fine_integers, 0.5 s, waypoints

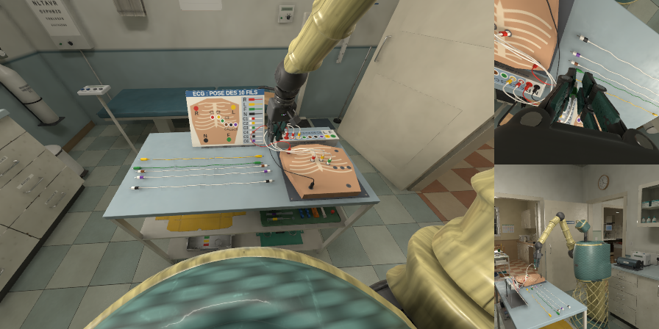R 633 -185 1068, 17 5 -98, -9 100 3, 14. Base. Head -8 47. Camera 129 -10 1456, 68 -9 -73, -14 -99 0
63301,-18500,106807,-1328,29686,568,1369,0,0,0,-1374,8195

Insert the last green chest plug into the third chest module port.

68623,-26864,106446,-9553,26190,2327,0,2,1,0,-1378,8196
